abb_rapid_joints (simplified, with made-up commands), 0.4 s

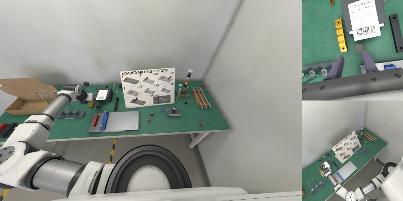R joints -85 90 101 83 96 55 -3, 752 425 116, 41 11 -90, 4 -99 -11, 46. Torso joints 672. Base. Head -3 50. Camera 247 -4 700, 64 -3 -77, -5 -100 0
MoveAbsJ [-84.7,90.0,101.1,83.4,96.0,54.6,-2.5], v10, fine, tool0;
g_MoveTo 45.9;
Set_torso [672.5];
Set_base [0.0,0.0,0.0];
Set_head [-2.9,50.0];

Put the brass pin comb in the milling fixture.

MoveAbsJ [-73.4,85.3,95.0,57.4,85.2,56.9,16.7], v300, fine, tool0;
